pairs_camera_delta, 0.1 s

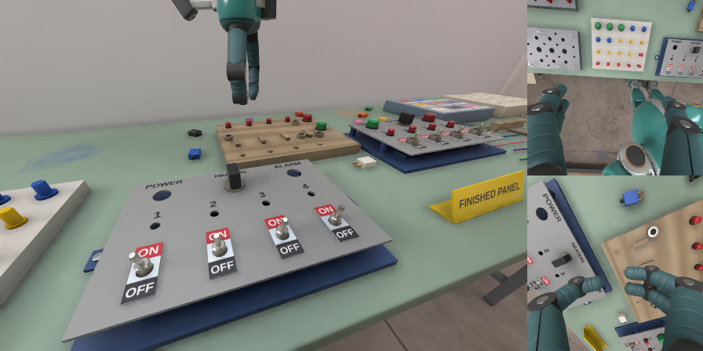R -30 -116 297, 0 84 54, 4 -54 84, 25, tips 0 -23 129, 12 19 130, -12 19 130. L -360 -177 -110, 0 84 55, 95 -16 26, 126, tips 0 75 145, 12 -74 147, -12 -74 147. Base. Head -18 33. Camera 183, 0 -84 -55

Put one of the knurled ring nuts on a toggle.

R: position x=-13 y=-11 z=+17 rotation rx=+0.6 ry=+0.7 rz=+0.8 grip=-1 thumb thumb_x=+0 thumb_y=+2 thumb_z=+0 index index_x=+0 index_y=+1 index_z=+0 middle middle_x=+0 middle_y=+1 middle_z=+0 | L: position x=+0 y=+0 z=+0 | head pan=+0.0 tilt=-0.1
